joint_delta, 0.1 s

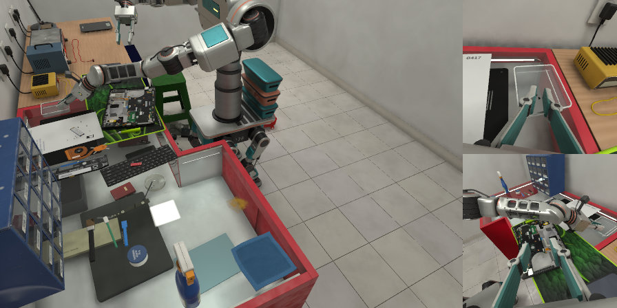R joints 63 59 -55 123 -99 54 -28, 534 -121 1047, 32 80 -50, 93 -37 0, 42. L joints 72 -9 -81 25 47 -29 -136, 884 -26 826, 78 -27 -56, -33 -94 0, 14. Torso joints 267. Camera 670 1339 1595, -33 -65 -68, -90 43 3

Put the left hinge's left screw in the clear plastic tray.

R500500500500499500500500 L505516503536494476522500
